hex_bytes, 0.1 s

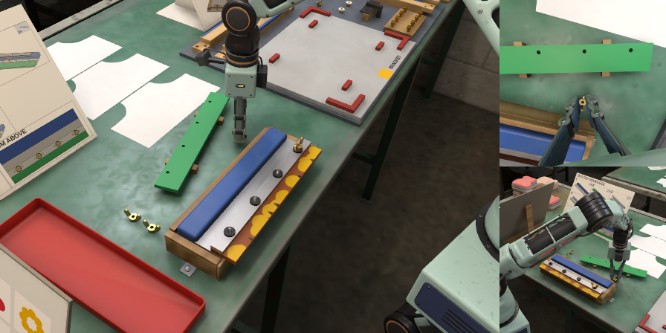R 13 668 787, 1 100 -1, 4 1 100, 14. Base. Camera 1520, 4 70 71, 100 -5 0

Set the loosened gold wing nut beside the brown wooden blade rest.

803801821800800800FF2800800800
